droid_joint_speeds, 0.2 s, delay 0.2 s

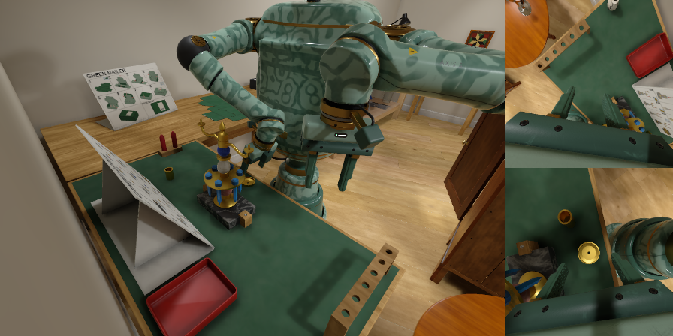R joints 93 -10 -127 108 111 -88 55, 253 -28 78, -1 -35 -94, -100 1 0, 80. L joints 90 69 -79 120 130 -118 -50, 401 319 282, 0 0 -100, 64 -77 0, 50. Torso joints 352. Base. Camera 756 485 546, -59 -60 -54, -73 69 3

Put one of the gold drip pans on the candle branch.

[-0.03, 0.03, 0.04, 0.02, -0.02, -0.07, 0.03, 0.27, 0.01, 0.00, 0.00, 0.00, 0.01, -0.01, 0.01, 0.54, -0.003, 0.000, 0.000, 0.00]
